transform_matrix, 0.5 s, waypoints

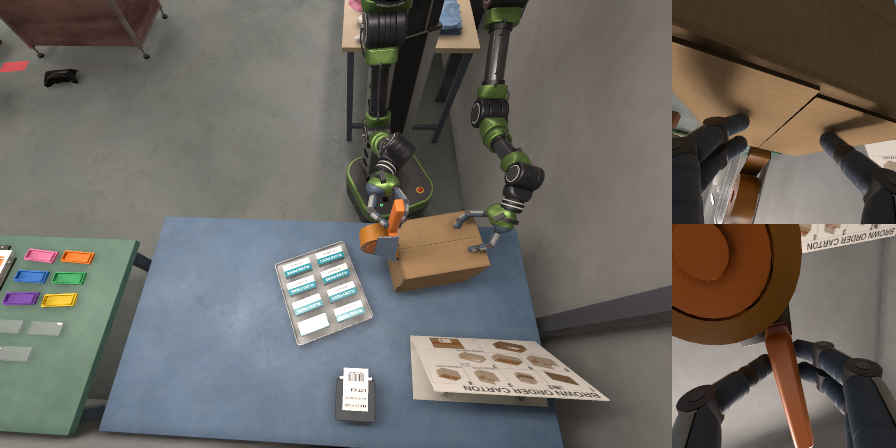R 620 -448 1192, 97 -24 2, 24 97 11, 16, tips 0 -17 144, 12 15 147, -12 18 146. L 691 -194 1008, -6 -72 -69, 100 1 -9, 65, tips 0 42 146, 12 -39 147, -12 -41 146. Base. Camera 882 -696 1910, -40 14 -91, 39 92 -3
right matrix: 0.045 0.238 0.970 0.620 0.098 0.965 -0.241 -0.448 -0.994 0.106 0.020 1.192; gripper: 0.016; thumb: 0.000 -0.017 0.144; index: 0.012 0.015 0.147; middle: -0.012 0.018 0.146
left matrix: -0.074 0.996 -0.058 0.691 0.694 0.010 -0.720 -0.194 -0.716 -0.093 -0.691 1.008; gripper: 0.065; thumb: 0.000 0.042 0.146; index: 0.012 -0.039 0.147; middle: -0.012 -0.041 0.146
base: 0.000 0.000 0.000

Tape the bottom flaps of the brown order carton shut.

right matrix: -0.089 0.215 0.973 0.647 -0.462 0.856 -0.232 -0.342 -0.882 -0.470 0.023 1.183; gripper: 0.001; thumb: 0.000 0.004 0.134; index: 0.012 0.001 0.142; middle: -0.012 -0.003 0.136
left matrix: -0.078 0.995 -0.068 0.689 0.704 0.007 -0.710 -0.194 -0.706 -0.103 -0.701 0.995; gripper: 0.079; thumb: 0.000 0.049 0.146; index: 0.012 -0.051 0.147; middle: -0.012 -0.041 0.147
